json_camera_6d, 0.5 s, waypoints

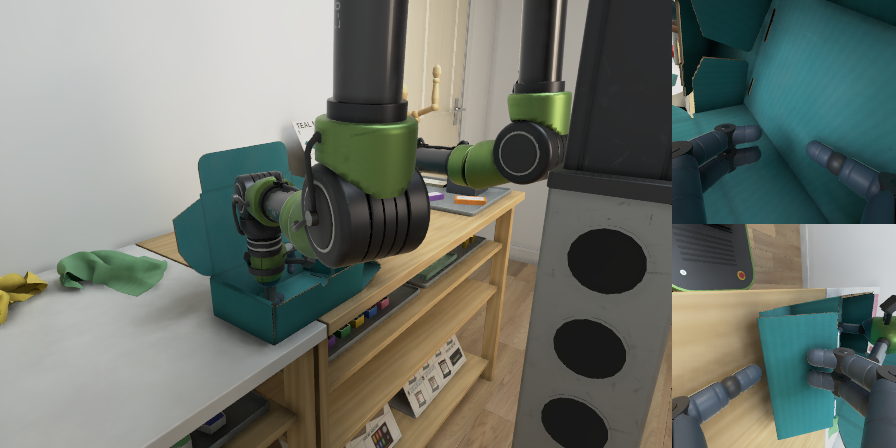R 47 72 1002, -45 83 -31, -44 -52 -73, 42, tips 0 -30 129, 12 30 131, -12 29 131. L -104 122 919, 13 49 86, -13 87 -47, 41, tips 0 30 129, 12 -29 131, -12 -29 130. Base. Camera 436, -1 -95 -32
{"right": {"position": [0.047, 0.072, 1.002], "rotation": [0.775, 0.194, -0.601, -0.441, -0.516, -0.735], "gripper": 0.042, "thumb": [0.000, -0.030, 0.129], "index": [0.012, 0.030, 0.131], "middle": [-0.012, 0.029, 0.131]}, "left": {"position": [-0.104, 0.122, 0.919], "rotation": [0.982, 0.055, -0.178, -0.134, 0.873, -0.470], "gripper": 0.041, "thumb": [0.000, 0.030, 0.129], "index": [0.012, -0.029, 0.131], "middle": [-0.012, -0.029, 0.130]}, "base": [0.000, 0.000, 0.000]}

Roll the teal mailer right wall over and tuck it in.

{"right": {"position": [0.040, 0.068, 0.968], "rotation": [0.776, 0.197, -0.599, -0.289, -0.734, -0.615], "gripper": 0.042, "thumb": [0.000, -0.030, 0.130], "index": [0.012, 0.030, 0.131], "middle": [-0.012, 0.028, 0.130]}, "left": {"position": [-0.103, 0.132, 0.920], "rotation": [0.981, 0.051, -0.187, -0.132, 0.880, -0.456], "gripper": 0.059, "thumb": [0.000, 0.050, 0.134], "index": [0.012, -0.029, 0.131], "middle": [-0.012, -0.029, 0.130]}, "base": [0.000, 0.000, -0.001]}
